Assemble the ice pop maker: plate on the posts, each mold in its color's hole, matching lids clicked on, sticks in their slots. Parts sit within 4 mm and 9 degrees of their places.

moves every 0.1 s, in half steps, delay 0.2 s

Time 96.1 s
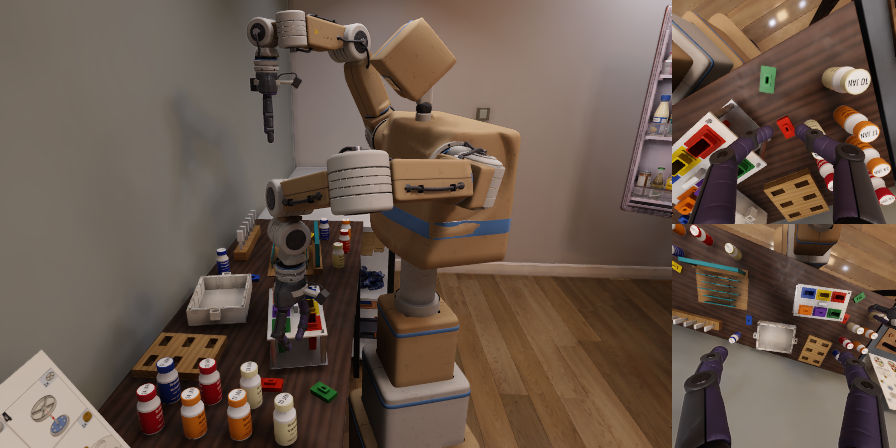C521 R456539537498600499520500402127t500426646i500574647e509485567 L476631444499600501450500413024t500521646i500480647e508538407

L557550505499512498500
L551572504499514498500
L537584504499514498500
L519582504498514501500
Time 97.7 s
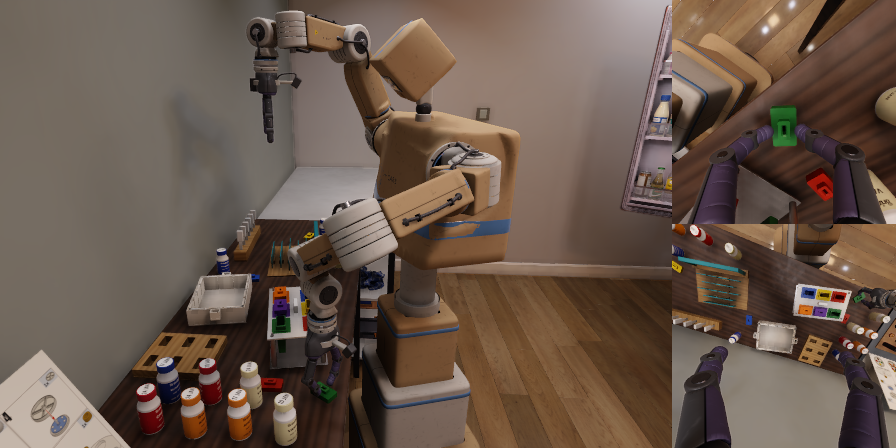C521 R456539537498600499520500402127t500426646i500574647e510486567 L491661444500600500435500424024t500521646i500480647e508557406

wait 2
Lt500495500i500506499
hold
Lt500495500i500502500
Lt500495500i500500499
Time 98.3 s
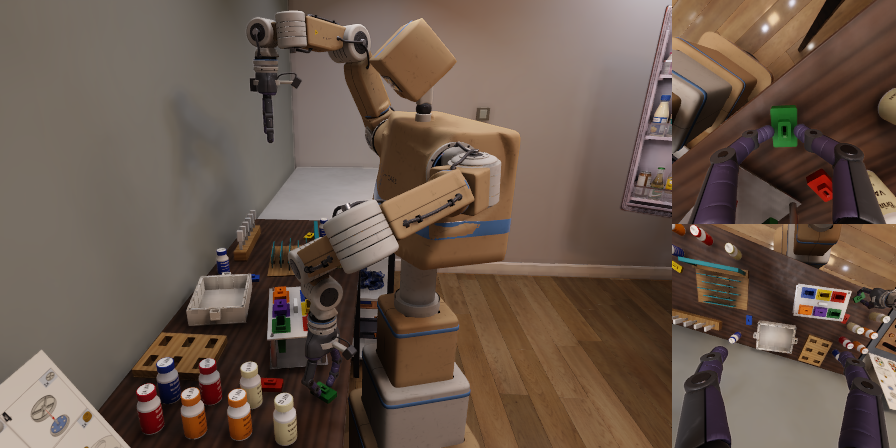C521 R456539537498600499520500402127t500426646i500574647e510486567 L491661445500600501435500424021t500519646i500482647e509558406

Lt500494500
Lt500494500
Lt500493499i500501500
Lt500493499i500501500
Lt500492499i500501500
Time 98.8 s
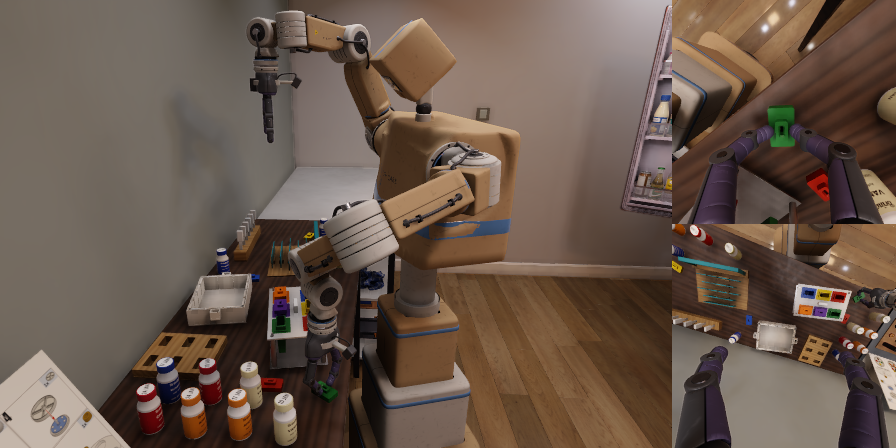C521 R456539537498600499520500402127t500426646i500574647e510486567 L491661444500600501435500424018t500514647i500480647e509558406

Li500501500
Lt500497498i500507498
Lt500494496i500514495
Lt500490495i500520493
Lt500488494i500519493
hold
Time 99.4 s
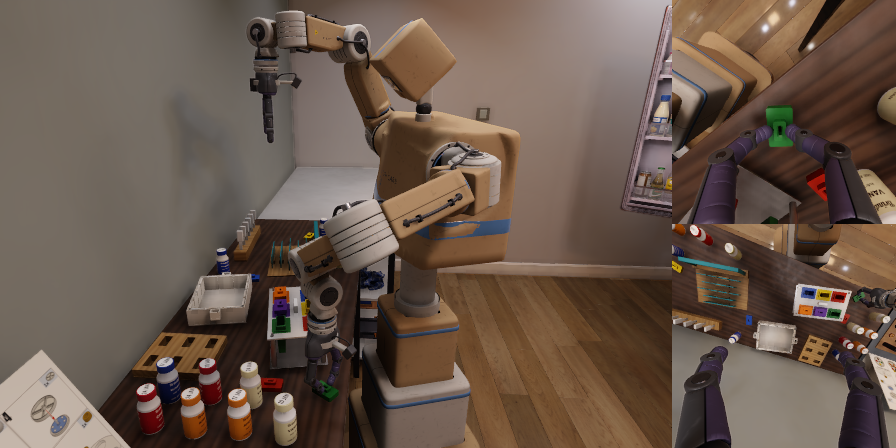C521 R456539537498600499520500402127t500426646i500574647e510486567 L491661445500600501435501424014t500510646i500479647e509558406

hold
L503494501
L503470501
L499440503498502501500
L500418507498514501500
L498406511500526500500
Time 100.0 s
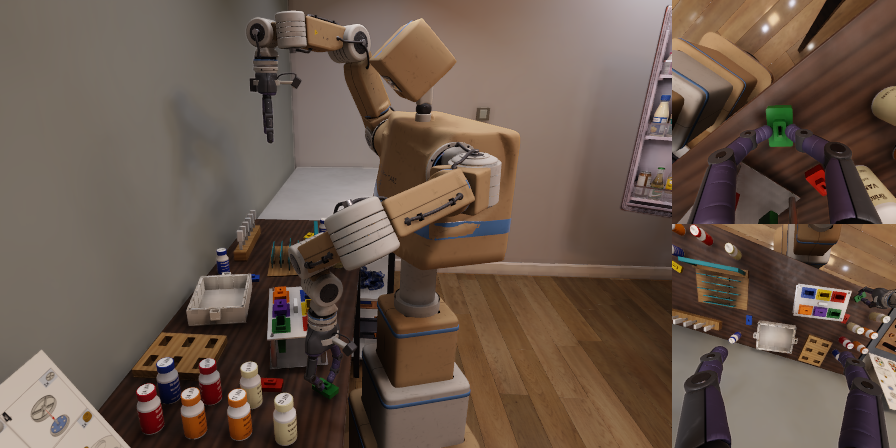C521 R456539537498600500520500402127t500426646i500574647e510486567 L491657444500600501435500424014t500509646i500479647e509557405

L487402521499532498500e494428509
L478404532499534498500e487428523
L466416550499538498500e474442544
L454434565499538498500e465456560
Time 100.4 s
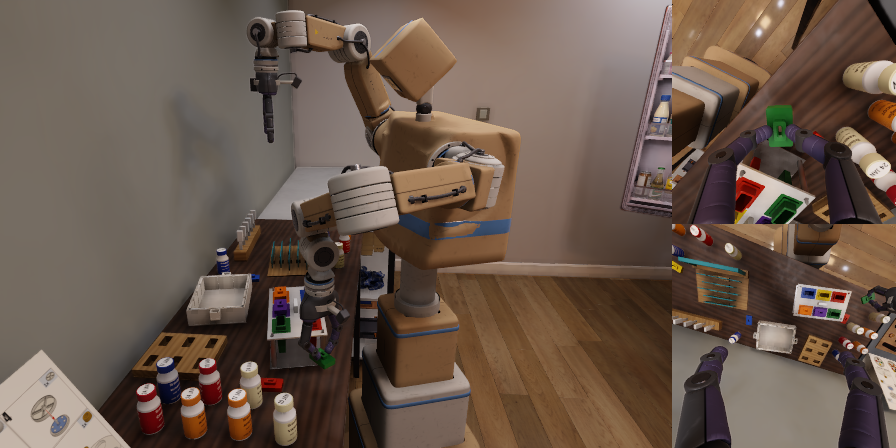C521 R456539537498600500520500402127t500426646i500574647e509486567 L489638447499600500422500438014t500509646i500479647e509544405

L443458577500536500500e458470577
L439476582500536500500
L441492581500534500500
L447502575500530500500
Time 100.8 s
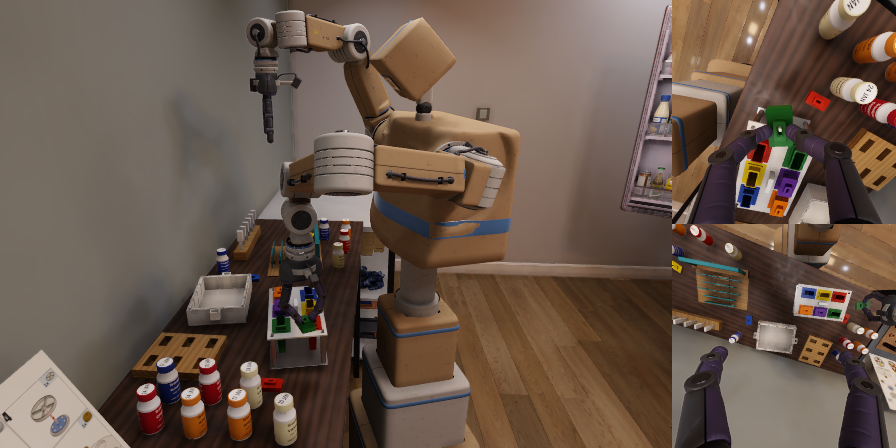C521 R456539537498600500520500402127t500426646i500574647e509485567 L476626463500600500407500464014t500509646i500479647e500533421

L455514562501526502500
L468522546501522502500
L481530529501518502500
L493532514501512502500
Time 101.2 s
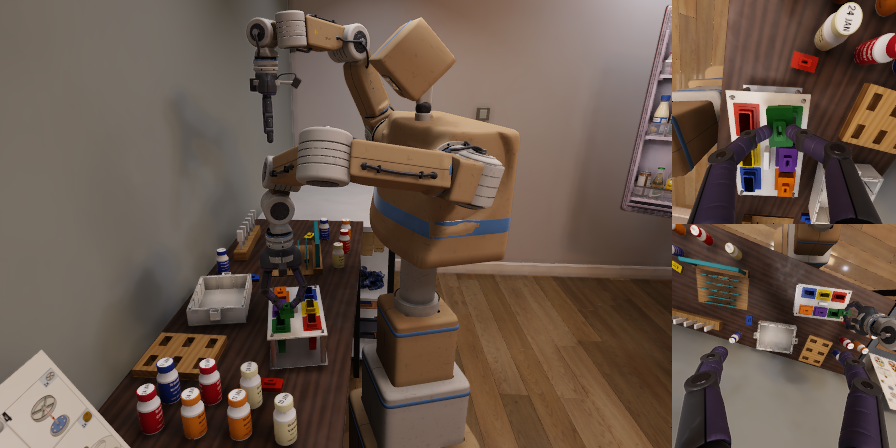C521 R456539537498600499520500402127t500426646i500574647e509485567 L467628475501600500402501482014t500509646i500479647e495534434

L499522506501506502500
hold
hold
hold
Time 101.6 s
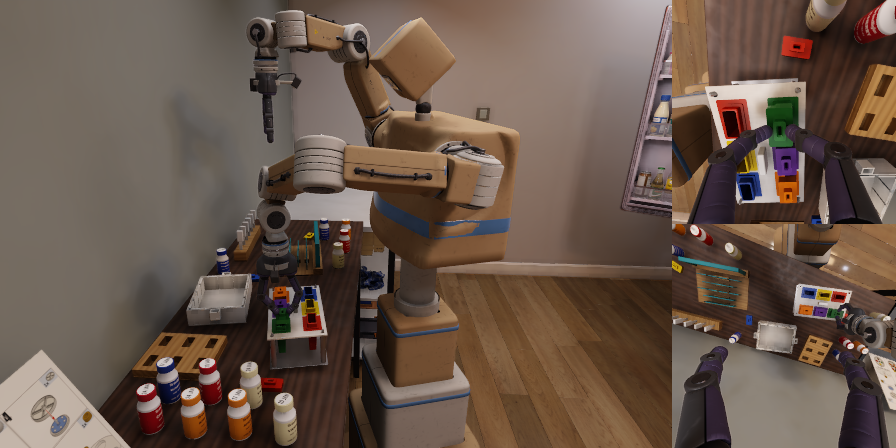C521 R456539537498600499520500402127t500426646i500574647e509485567 L465634478501600501401501489014t500509646i500479647e493539439

hold
L502498499
L503498498
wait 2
L503498501
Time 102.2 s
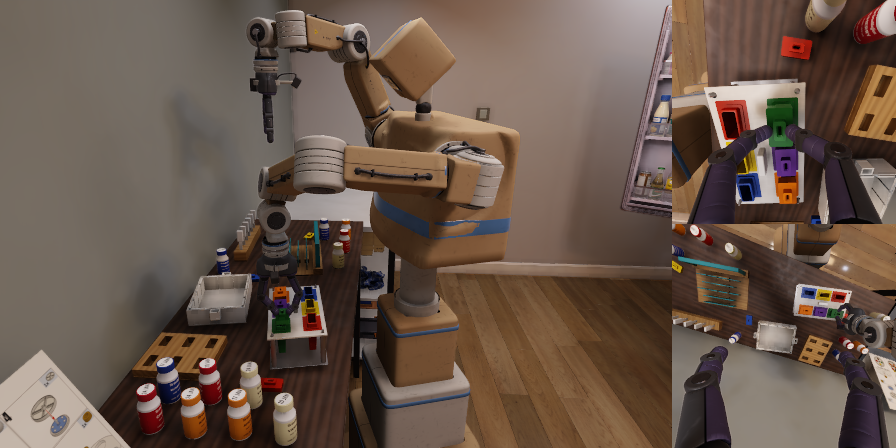C521 R456539537498600499520500402127t500426646i500574647e509485567 L465634478500600501401500489014t500509646i500479647e493539439

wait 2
L497498499
L493500500
L496502501
L501504502499500498500
L503506501
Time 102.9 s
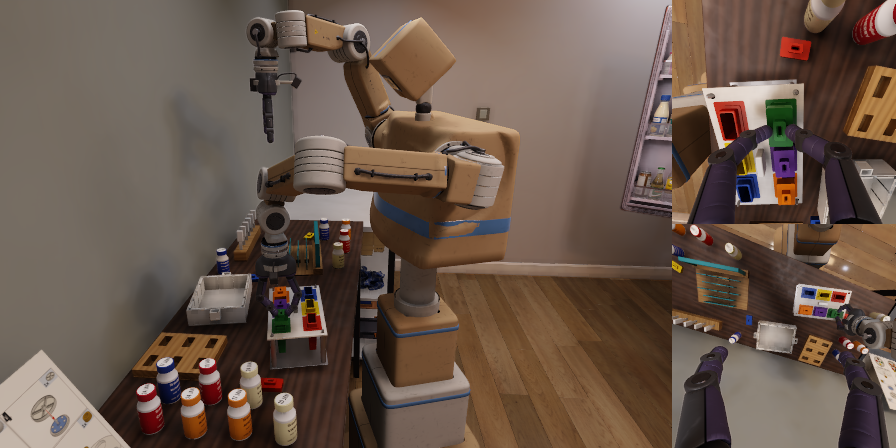C521 R456539537498600499520500402127t500426646i500574647e509485567 L464634477500600501401500489014t500509646i500479647e493539439

L503510501
L504512502
L504512502
L503512501
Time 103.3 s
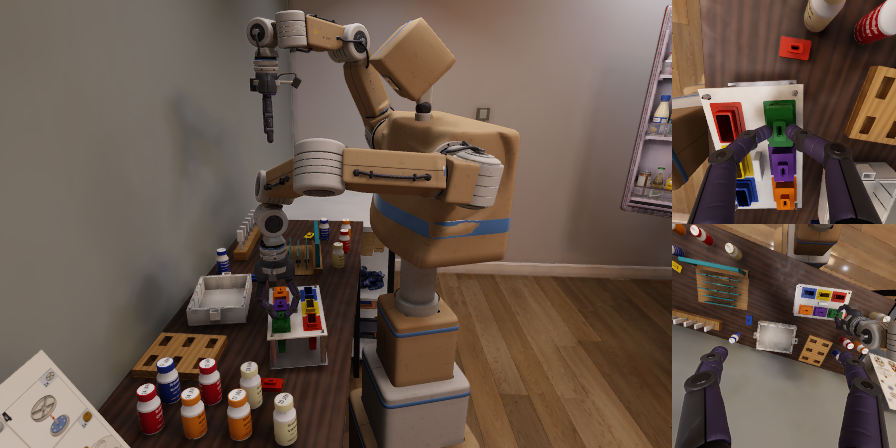C521 R456539537498600499520500402127t500426646i500574647e509485567 L464636477501600500401501489014t500509646i500479647e493540440

L503518501
L504522499
L504526499
L504526499
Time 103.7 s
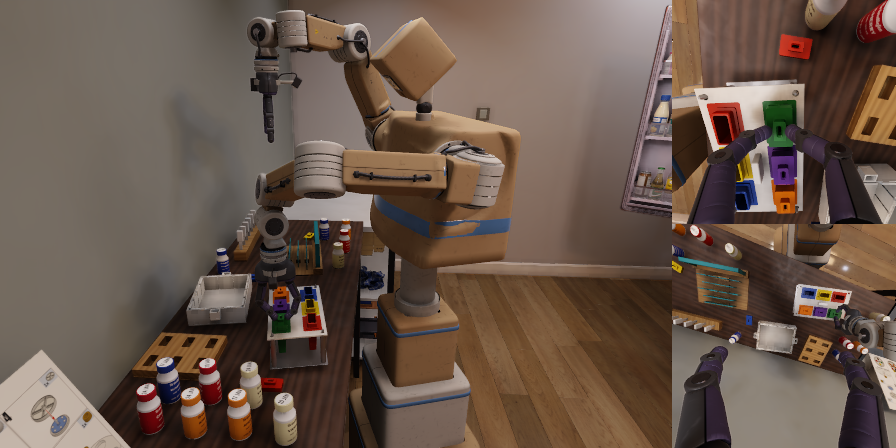C521 R456539537498600499520500402127t500426646i500574647e509485567 L464638478501600500401501489015t500509646i500478646e493541441

hold
hold
L506516501t500492497i500518496
L506506501t500501499i500511498
L506500501t500511501i500502501
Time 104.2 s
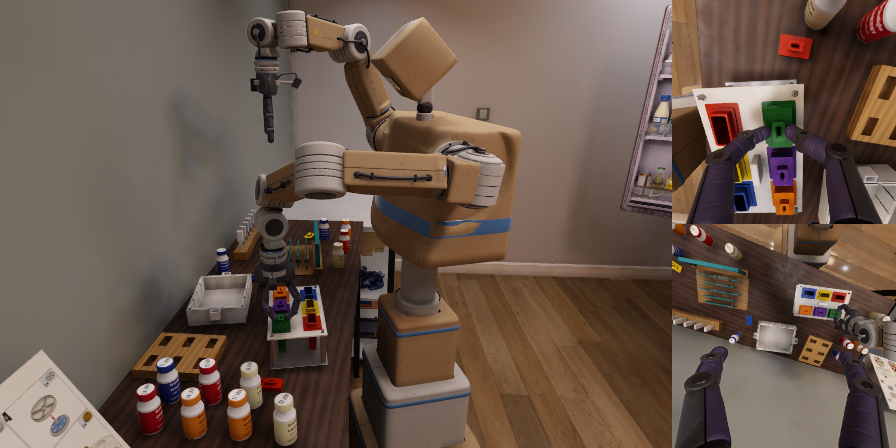C521 R456539537498600499520500402127t500426646i500574647e509486567 L464638478501600500401501489015t500509645i500477646e492542441

L504494499t500514501i500498501
L503472498t500515501
L503454493501502502500t500508501
L502454482t500502500
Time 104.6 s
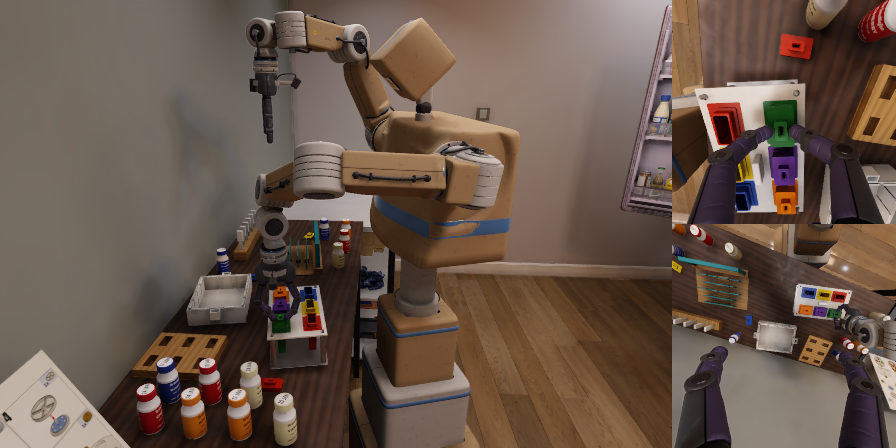C521 R456540537498600499520500402127t500426646i500574647e509486567 L464638478502600500401502489022t500517646i500479646e493542441

L500466468500504500500t500499500
L495482450498506501500
L494498434498508501500e512492461
L494516422500510500500e513502455
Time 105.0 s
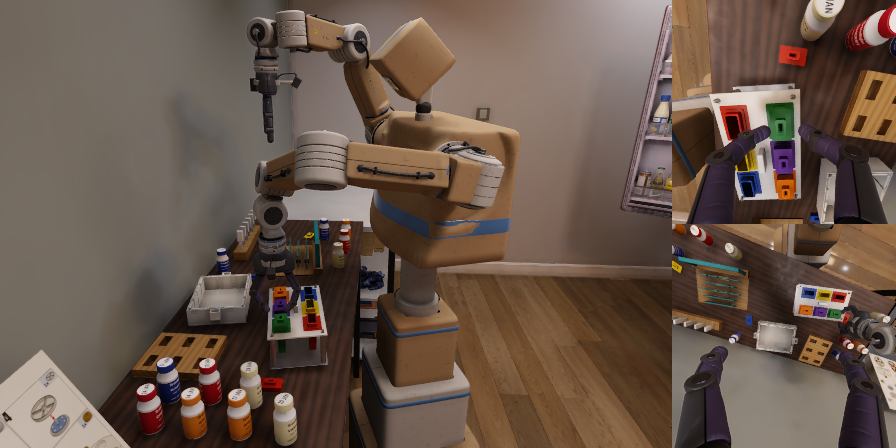C521 R456539537498600499520500402127t500426646i500574647e509485567 L464630474501600501400501491032t500525646i500477647e494536436

L494534422500510500500e511516459
L495558436500510500500
L498576453498510501500
L500584471499510503500
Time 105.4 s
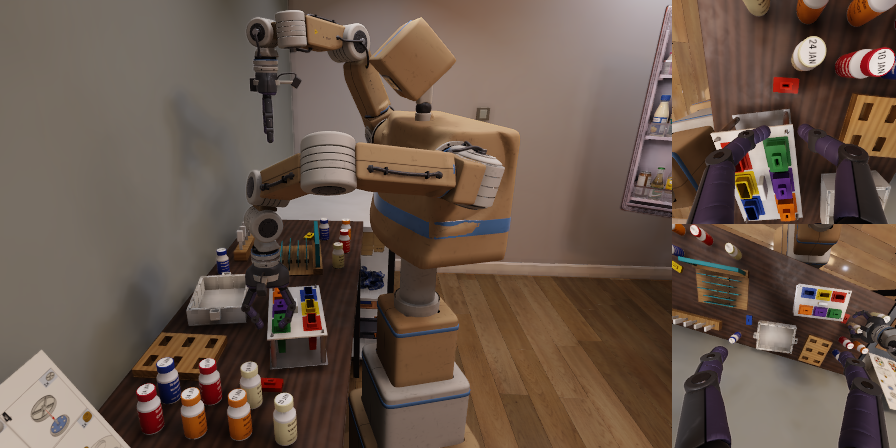C521 R456539537498600499520500402127t500426646i500574647e509485567 L462633458501600500400501497031t500524646i500477647e497536427

L502584484499510503500
L501566494
L502548499498504501500
L503526501
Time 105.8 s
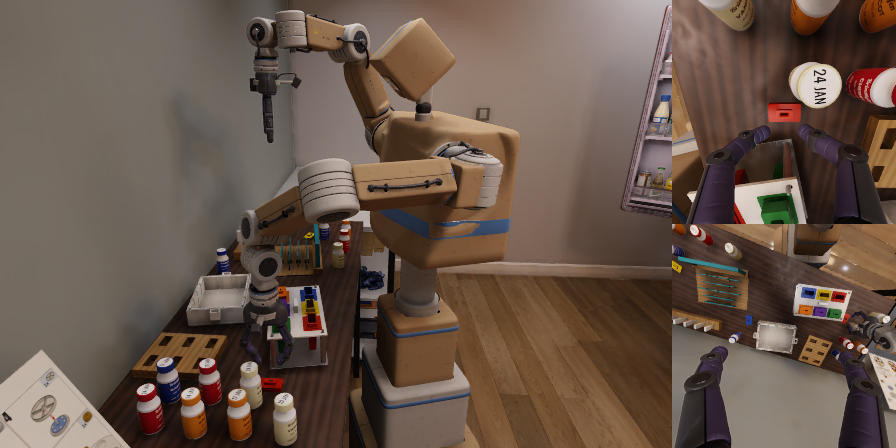C521 R456539537498600499520500402127t500426646i500574647e510485567 L461651451500600500400500505031t500524646i500477647e497548425

hold
hold
hold
hold
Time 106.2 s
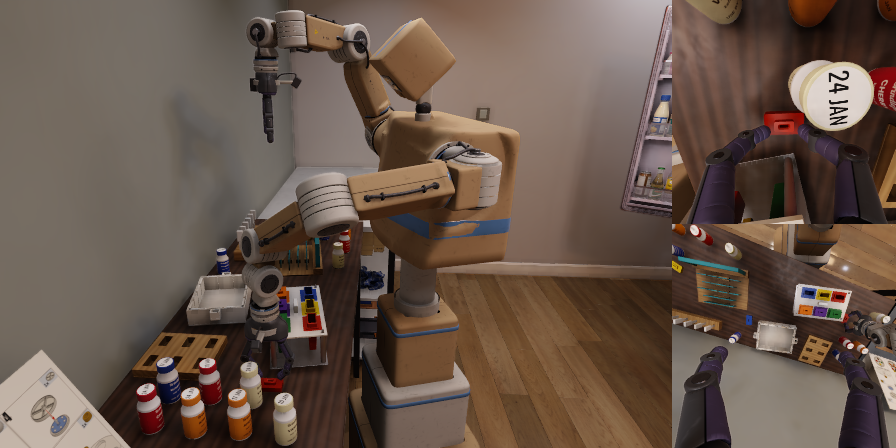C521 R456539537498600499520500402127t500426646i500574647e510485567 L461658451500600500400500507031t500524646i500477647e496553426

hold
L502498503
hold
L502496503
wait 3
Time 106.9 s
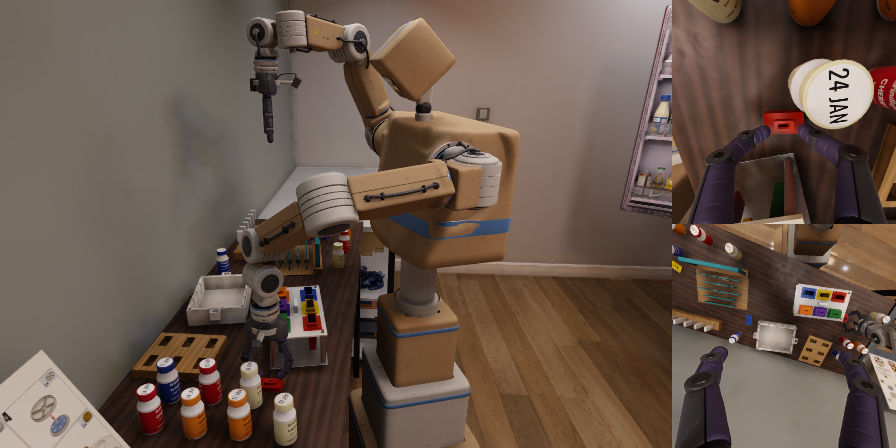C521 R456539537498600499520500402127t500426646i500574647e509485567 L461658451500600500400500507031t500524646i500477647e496553427

L503508501
L504518499503500501500
L506518501
L503510501e500524500
L501504502
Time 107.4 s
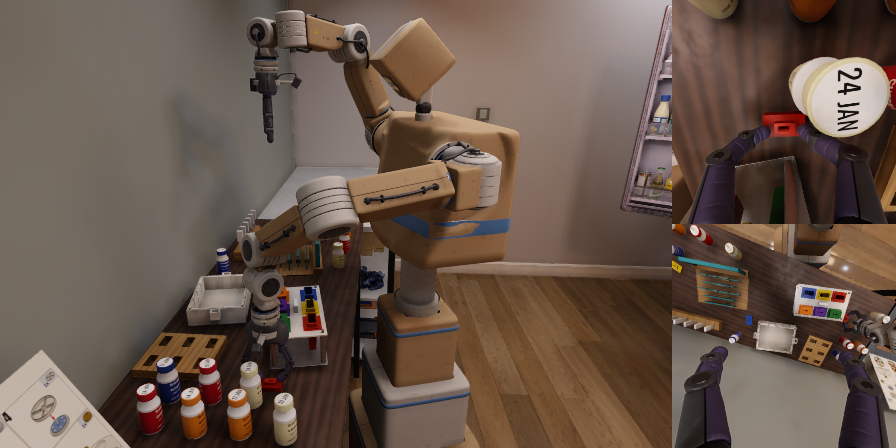C521 R456539537498600499520500402127t500426646i500574647e509485567 L461660451500600501400500507031t500524646i500477647e496554427

hold
hold
Lt500495500i500505500
hold
hold
